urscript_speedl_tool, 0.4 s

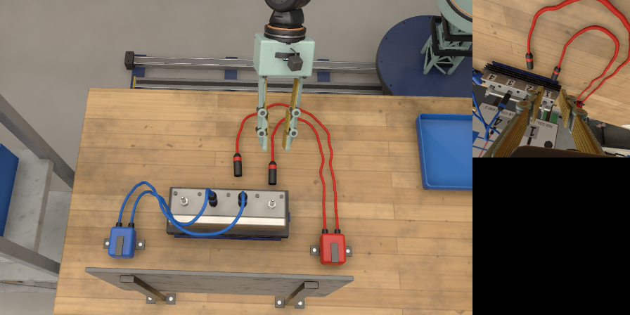R 86 1066 454, -5 72 -69, 99 13 6, 40. Camera 1184, -1 93 36, 100 1 0

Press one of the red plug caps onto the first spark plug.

speedl(in_tool([0.021, 0.005, 0.038, 0.00, -0.04, 0.35]), a=5)
rq_move(197)
